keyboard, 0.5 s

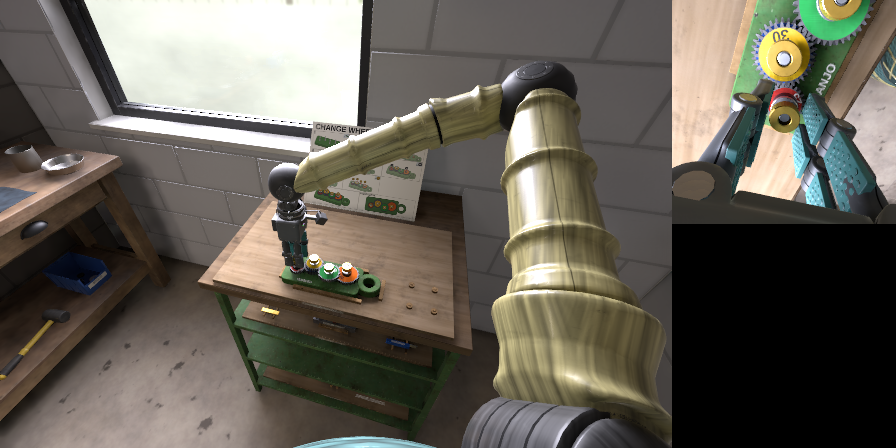R -107 584 566, 0 100 0, -19 0 -98, 29. Base. Head -29 40. Camera 674, 0 64 77, 100 0 0

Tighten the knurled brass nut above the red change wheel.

> r1 s1 x29
